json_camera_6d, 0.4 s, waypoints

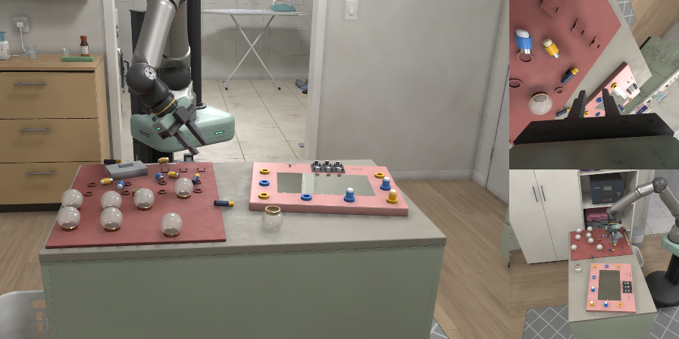R -147 -63 1445, 59 73 36, 52 -68 53, 30. Base. Camera 563, 3 -94 -35
{"arm": {"position": [-0.147, -0.063, 1.445], "rotation": [-0.622, 0.125, 0.773, 0.517, -0.676, 0.525], "gripper": 0.030}, "base": [0.000, 0.000, 0.000]}

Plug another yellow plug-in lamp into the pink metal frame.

{"arm": {"position": [-0.224, -0.083, 1.504], "rotation": [-0.815, 0.451, 0.365, 0.063, -0.557, 0.828], "gripper": 0.030}, "base": [0.000, 0.000, 0.000]}
